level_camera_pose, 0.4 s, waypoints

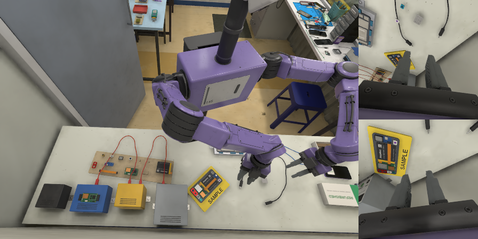R 304 738 166, -12 95 -28, 92 0 -39, 31. L 508 722 195, -38 92 -12, 31 0 -95, 31. Base. Camera 931, 4 86 51, 100 -4 0
R576685291488595472592500461031 L627680299462592488531500405031 B500500500

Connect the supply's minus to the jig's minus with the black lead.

R590713296488595472592500461031 L621702274461592490526500403031
